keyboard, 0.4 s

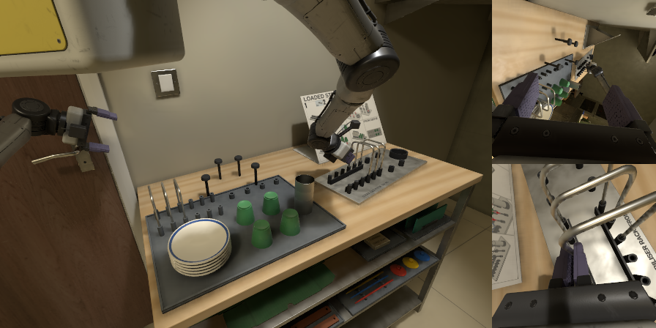R 354 393 793, 72 64 26, 33 0 -94, 5. L -425 208 677, 76 45 48, 44 -89 14, 94. Base. Camera 474, -3 45 89, 100 6 0

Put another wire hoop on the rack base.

R> f9 w1 x5
